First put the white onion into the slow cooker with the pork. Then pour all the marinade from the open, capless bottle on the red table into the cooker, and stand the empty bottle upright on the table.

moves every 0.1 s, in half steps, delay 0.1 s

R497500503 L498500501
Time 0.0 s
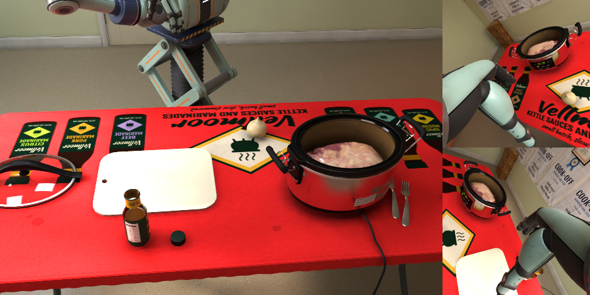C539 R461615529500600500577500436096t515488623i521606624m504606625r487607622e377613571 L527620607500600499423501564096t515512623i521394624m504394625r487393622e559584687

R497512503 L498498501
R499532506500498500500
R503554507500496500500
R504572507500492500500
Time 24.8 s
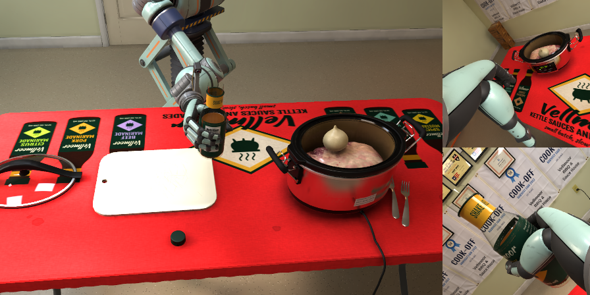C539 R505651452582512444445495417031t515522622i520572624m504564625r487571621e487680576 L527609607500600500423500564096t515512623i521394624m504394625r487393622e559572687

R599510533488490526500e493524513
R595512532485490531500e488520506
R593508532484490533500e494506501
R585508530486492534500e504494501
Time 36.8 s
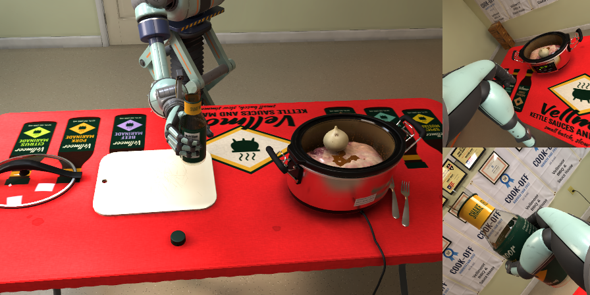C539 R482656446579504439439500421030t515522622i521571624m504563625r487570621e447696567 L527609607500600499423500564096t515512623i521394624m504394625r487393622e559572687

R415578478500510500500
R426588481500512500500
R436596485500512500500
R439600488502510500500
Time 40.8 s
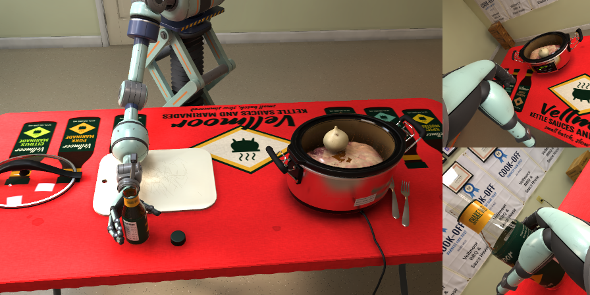C539 R443718440568505427427500432096t515488623i521606624m504606625r487607622e420701572 L527609607500600500423500564096t515512623i521394624m504394625r487393622e559572687

R453488551
R446480557
R445466559
R448454556
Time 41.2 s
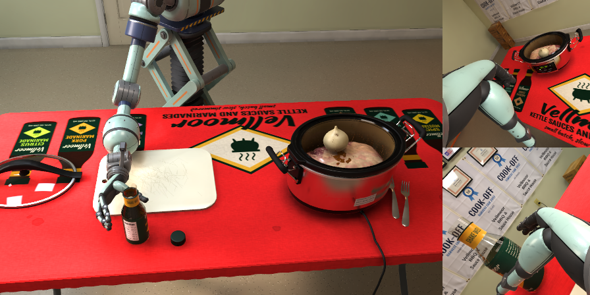C539 R433713451568505427427500432096t515488623i521606624m504606625r487607622e411708585 L527609607500600500423500564096t515512623i521394624m504394625r487393622e559572687

R457448545
R467452535e482506523
R475460527e489502512
R481468520e497500505
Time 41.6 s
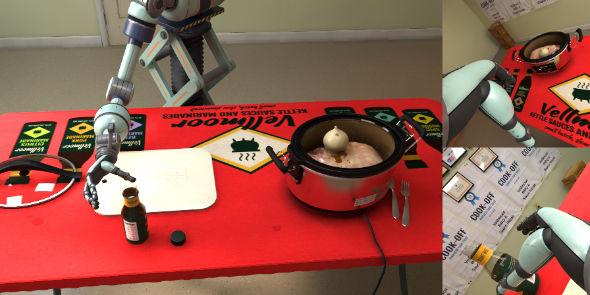C539 R425704459569505427427500431096t515488623i521606624m504606625r487607622e404710593 L527609607500600500423500564096t515512623i521394624m504394625r487393622e559572687

R487482511e507500497
Re512500491
hold
R500498502
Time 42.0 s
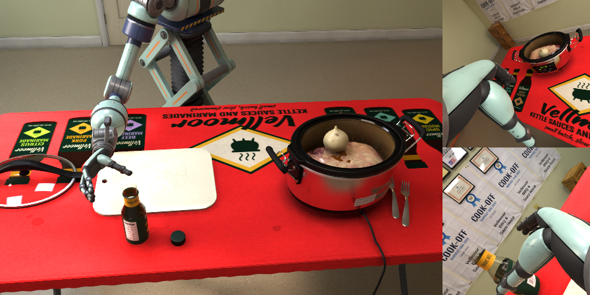C539 R424701460569504427427500431096t515488623i521606624m504606625r487607622e403710594 L527609607500600499423500564096t515512623i521394624m504394625r487393622e559572687

hold
hold
hold
hold
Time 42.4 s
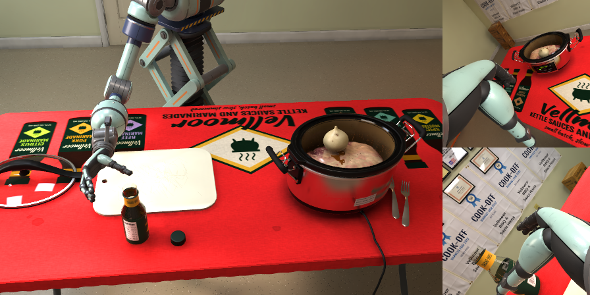C539 R424701460569504427427500431096t515488623i521606624m504606625r487607622e403710595 L527609607500600499423500564096t515512623i521394624m504394625r487393622e559572687

hold
hold
hold
hold
